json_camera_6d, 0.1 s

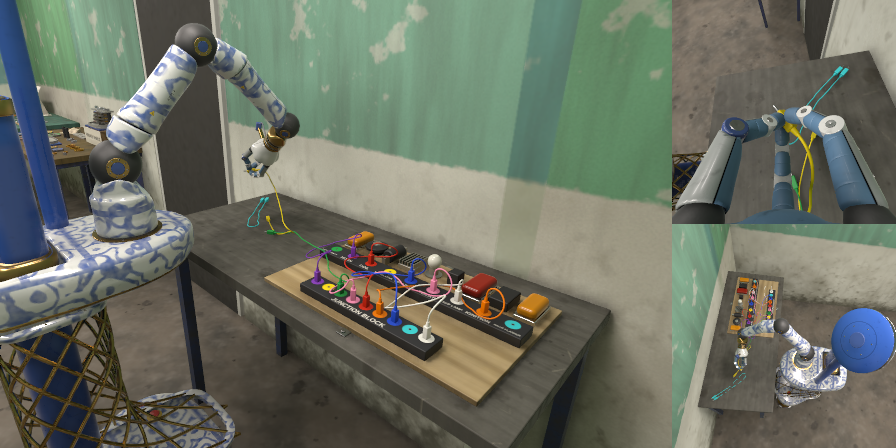R -280 -185 1426, -55 40 73, 83 36 42, 5, tips 0 -7 144, 12 2 146, -12 4 146. Base. Camera 558, 1 -93 -37
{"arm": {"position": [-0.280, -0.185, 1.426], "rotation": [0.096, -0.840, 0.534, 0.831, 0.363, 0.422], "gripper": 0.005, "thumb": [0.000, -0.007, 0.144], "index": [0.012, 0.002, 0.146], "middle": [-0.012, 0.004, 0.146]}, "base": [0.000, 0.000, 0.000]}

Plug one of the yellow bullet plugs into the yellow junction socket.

{"arm": {"position": [-0.281, -0.215, 1.414], "rotation": [-0.023, -0.903, 0.429, 0.823, 0.227, 0.520], "gripper": 0.000, "thumb": [0.000, 0.000, 0.140], "index": [-0.005, -0.002, 0.137], "middle": [0.004, -0.002, 0.137]}, "base": [0.000, 0.000, 0.000]}
